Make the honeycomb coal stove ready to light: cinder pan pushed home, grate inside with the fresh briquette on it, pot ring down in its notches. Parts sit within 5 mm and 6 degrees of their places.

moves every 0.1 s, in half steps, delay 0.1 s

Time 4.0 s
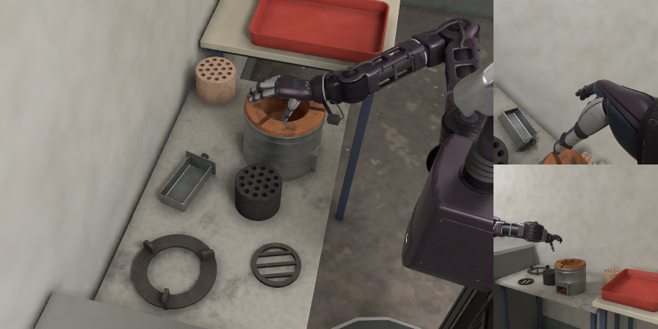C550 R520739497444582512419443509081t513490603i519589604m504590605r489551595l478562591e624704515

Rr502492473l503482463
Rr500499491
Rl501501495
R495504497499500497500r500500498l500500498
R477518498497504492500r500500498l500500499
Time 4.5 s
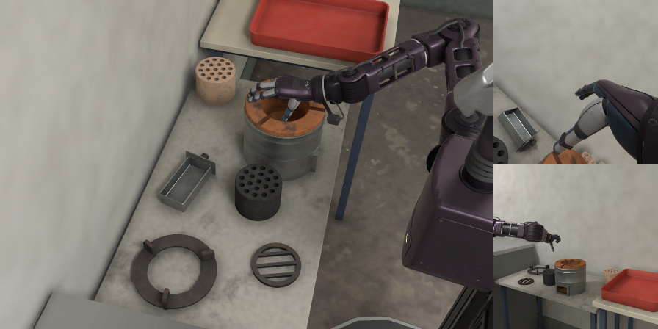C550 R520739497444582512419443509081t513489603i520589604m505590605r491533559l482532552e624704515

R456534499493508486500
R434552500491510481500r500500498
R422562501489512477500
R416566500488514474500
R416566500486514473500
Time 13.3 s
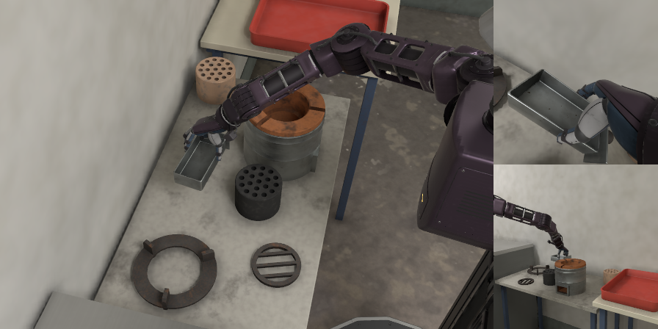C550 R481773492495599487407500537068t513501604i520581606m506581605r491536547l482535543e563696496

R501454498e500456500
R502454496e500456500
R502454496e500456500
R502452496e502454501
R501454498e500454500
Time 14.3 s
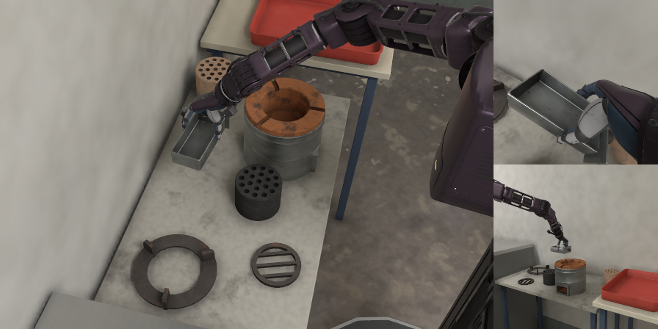C550 R481754492495599487407500537068t513501604i520581606m506581605r491536547l482535543e563676496

hold
hold
hold
R516476499500508500500
R536458499500516500500
R568450501500526500500
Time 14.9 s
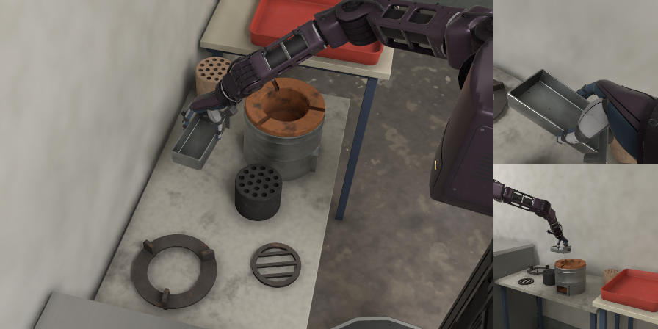C550 R482753492495599487408501539068t513501604i520581606m506581605r491536547l482535543e564675497

R597456501500534500500
R612468502500538500500e585486549
R618476503500538500500
R621484502500538500500
R621490502500536500500
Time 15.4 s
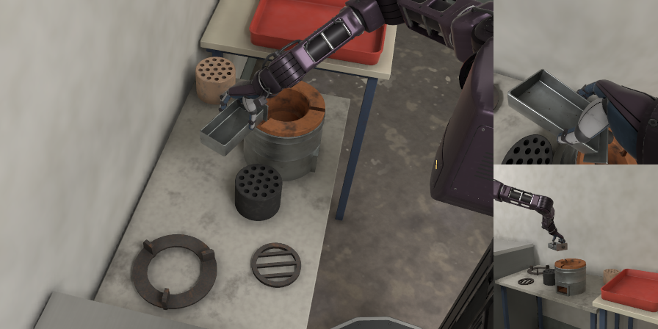C550 R505743493491599489422500563068t513501604i520581606m506581605r491536547l482535543e584672509

R621494502501536498500
R622494504499536497500e570486515
R622494504499536497500
R621496506499536497500
R621498511501536498500
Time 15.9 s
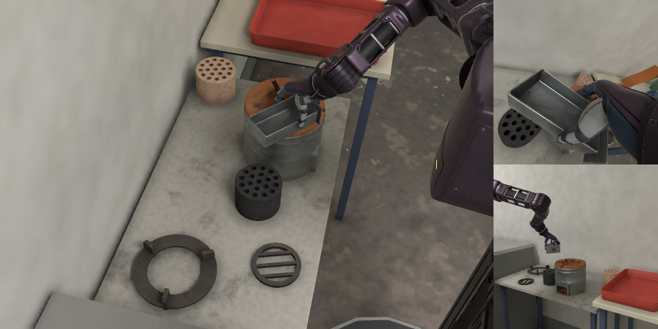C550 R535741494488599493446499584068t513501604i520581606m506581605r491536547l482535543e603669514

R618496513501536498500
R596496512499530497500e553468505
R573496510499522497500e524462505
R559496510501520498500e509454509
R558496514500520500500e512460503
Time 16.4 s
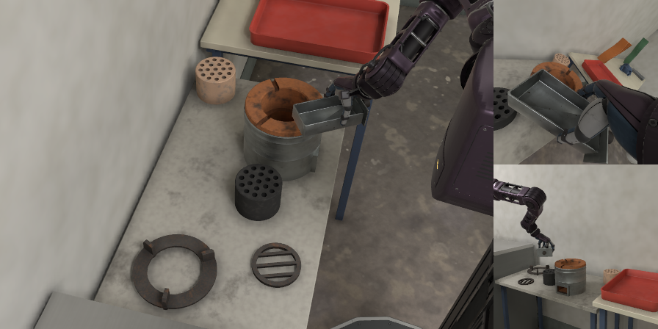C550 R561740497486599496471500596068t513501604i520581606m506581605r491536547l482535543e617663515

R575494524500526500500e548468496
R593496537499532497500e586478485
R592518548499534497500e578488484
R575546553501532498500e536498490
R548576545501528498500
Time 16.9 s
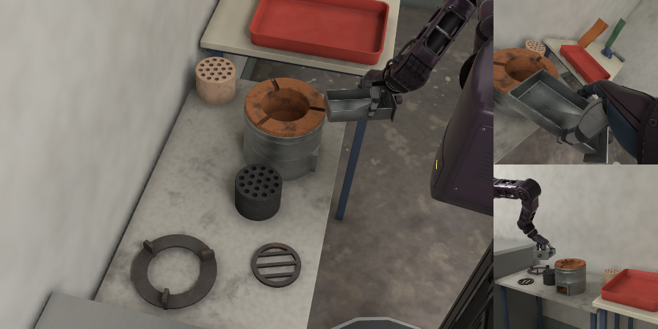C550 R580741505486599499494500600068t513501604i520581606m506581605r491536547l482535543e630656513

R522598533501522498500e451544506
R508610521500516500500e447568499
R506612511500512500500e449580491
R501604507502510501500e454580485
R497596505502510501500e461578479
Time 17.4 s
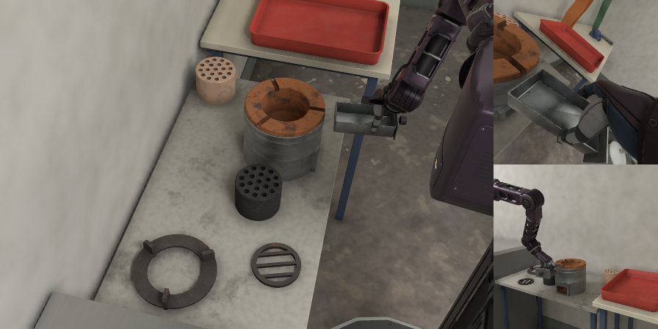C550 R587765514486599502512500599068t513501604i520581606m506581605r491536547l482535543e620668514

R496586503501508498500e476570476
R495578502501506498500e487566472
R496568500500504500500e494562471
R496560500500504500500e498556471
R496554500500504500500t505550487i498476500e501550470
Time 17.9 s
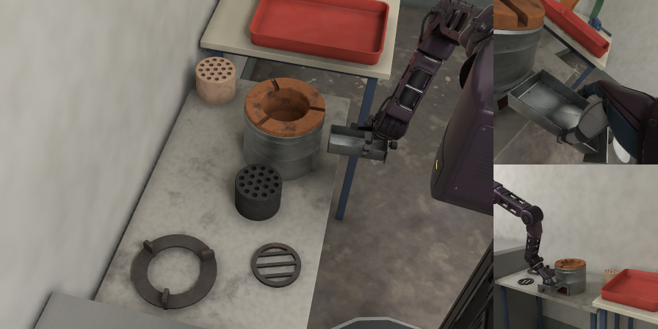C550 R587788515487599503519500598068t513501604i520581606m506581605r491536547l482535543e614686507

R496548500500504500500e498546471
R496540498e497538474
R496530498500502500500e499530479
R498518499e502520486
R498506499e503510493
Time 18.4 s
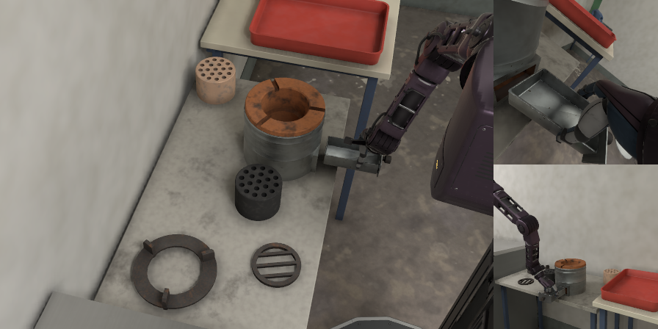C550 R586800515487599503521500598068t515501604i519582605m506581605r491536547l482535543e614697500

Re504504497
hold
Rt502549487
hold
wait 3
R498498499
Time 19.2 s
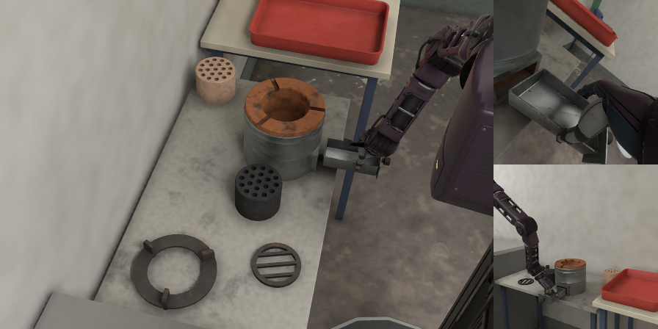C550 R585801515487599503522500598068t514501604i519582605m506581605r491536547l482535543e614698499

hold
Rt501549488i499475501m499472496
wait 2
R496498498
R494498499501500498500
R493498501501498498500e502506496
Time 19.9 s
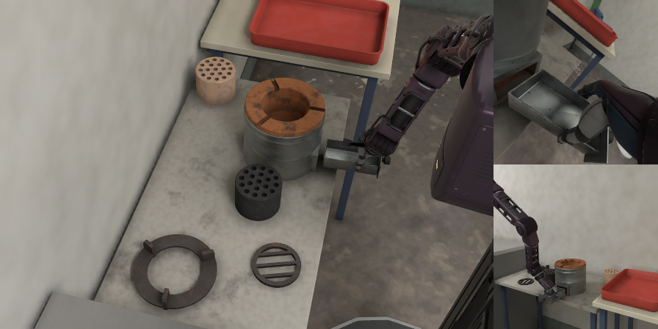C550 R585801515487599503522500598068t512501604i520582605m505581605r491536547l482535543e614698499

R492498503501498498500e507508494
R493500501501498498500
R493498501501498498500
R496498500
hold
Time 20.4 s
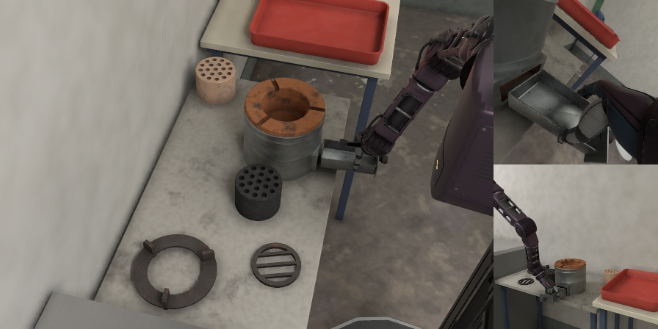C550 R583801516488599503520499598068t512501604i520582605m505581605r491536547l482535543e614699498

hold
hold
R496498498
R492498498502502501500
R488498501
R488498501501502503500
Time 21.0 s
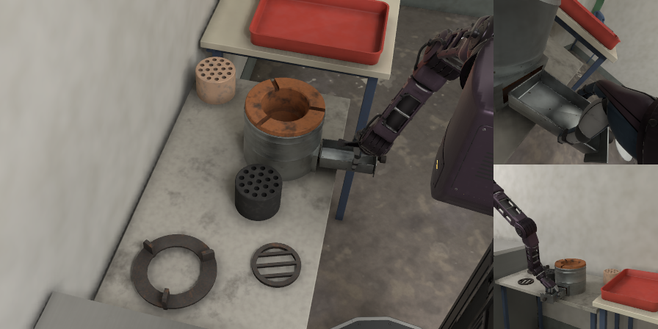C550 R582801516488599504521499598068t512501604i520582605m505581605r491536547l482535543e614700498

R488498501
R487498500501502503500
R487498500
R491496500e504506495
R498496499502500501500t505549488i499475500m499471495
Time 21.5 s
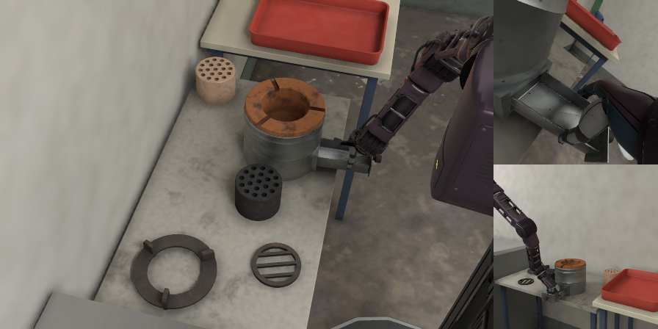C550 R579801517487599504522499598068t511501604i520582605m505581605r491536547l482535543e613700497

R501498498
hold
hold
R484498501
R469498505
